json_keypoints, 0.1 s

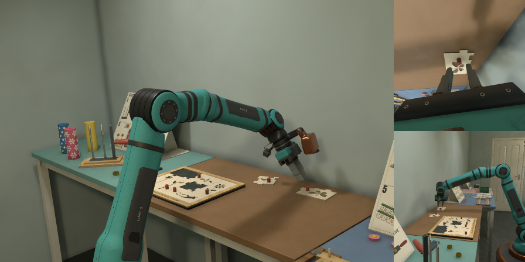R 852 170 837, 30 -41 -86, 81 59 0, 32. Camera -192 -1254 1466, 40 88 -24, 90 -43 -7
{"arm": {"points": [816.4, 219.8, 939.9, 831.2, 155.1, 836.7, 873.1, 185.4, 836.7]}}

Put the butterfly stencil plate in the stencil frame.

{"arm": {"points": [819.7, 215.3, 929.4, 834.3, 150.8, 825.9, 876.2, 181.1, 825.8]}}
